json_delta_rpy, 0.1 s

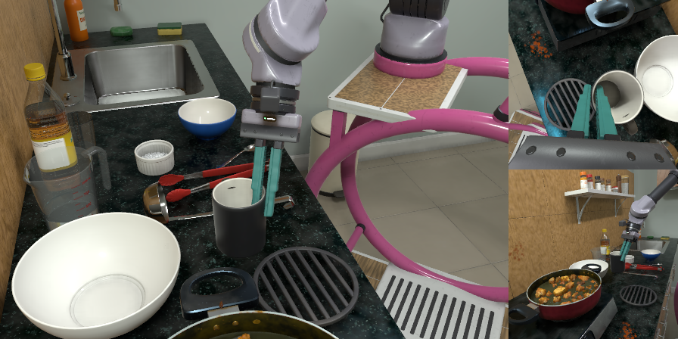R 237 660 200, -14 45 -88, 96 29 0, 8. Camera -32 1160 640, 41 -73 -55, -87 -49 0

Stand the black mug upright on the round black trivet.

{"arm": {"position": {"x": -16.9, "y": -13.4, "z": -5.4}, "grip": 0.00}}
